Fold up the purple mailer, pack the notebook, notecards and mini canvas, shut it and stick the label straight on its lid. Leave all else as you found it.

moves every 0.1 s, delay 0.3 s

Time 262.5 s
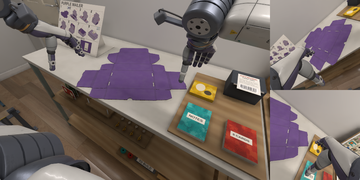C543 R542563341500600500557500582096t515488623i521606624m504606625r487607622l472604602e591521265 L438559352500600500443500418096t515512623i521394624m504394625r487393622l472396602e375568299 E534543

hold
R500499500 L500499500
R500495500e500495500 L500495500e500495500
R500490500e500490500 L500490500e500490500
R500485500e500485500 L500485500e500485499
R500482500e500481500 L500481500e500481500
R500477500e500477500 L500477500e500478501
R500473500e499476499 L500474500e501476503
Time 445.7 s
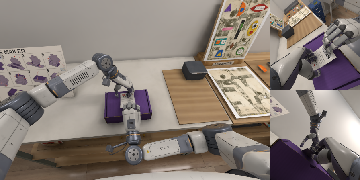C552 R489639332498547588488412546000t515540624i521554625m504553626r487550621l473550609e574621286 L481641350484598488402483490039t515481625i521426625m504428624r488426621l473423609e407590300 E494552

Rt500496500i500505500m500505500r500505500l500505500 Lm500494502
Rt500489500i500511500m500512500r500512500l499513501 Lm500494503
Rt499474499i500521500m500520500r500523501l499523501 Lm500493503
Rt499459498i500528501m500531500r500534500l500527502
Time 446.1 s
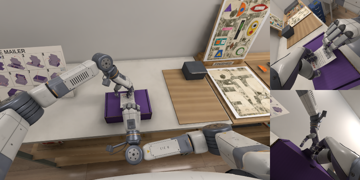C552 R489639332498546589488412546000t516539624i521554625m504553626r487550621l473551609e574621286 L481641350484598488402483490039t515481625i521426625m504428624r488425621l473423609e407590300 E494552

Rt499460496i500525501l499527499 Lm500492503
Rt499460495i500515500m500516499l500517498
Rt499463494r500506500l501509498 Lm499492502
Rt498466495l501504499
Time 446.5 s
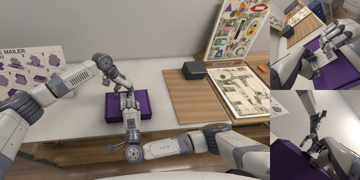C552 R489639332498546589489412545034t516525624i521574625m504573626r487573622l472573611e574621287 L481641350485598488402483490039t515481625i521426625m504428625r488425621l473423609e407590300 E494552

Rt501468496
Rt500470496
Rt503471496
Rt504472497
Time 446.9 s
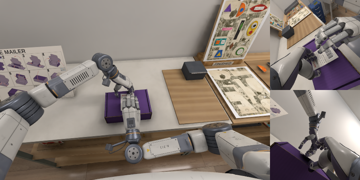C551 R488637333497545589489411545059t515515623i521589626m504589625r487590622l472591609e574621287 L481640350485598489402483490041t515481625i521426625m504425625r488425621l473423609e406590301 E494552

Rt502473497
Rt500476497
Rt501477497
Rt502477497 Lm500495502
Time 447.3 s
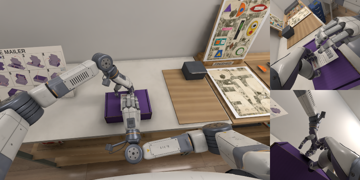C551 R488637333497546589489411545059t515515623i521589625m504589625r487590622l472592608e574621287 L481640350485598489402484490041t515481625i521426625m504425625r488425621l473423609e406590301 E494552

hold
hold
Rt500476497
Rt503476497
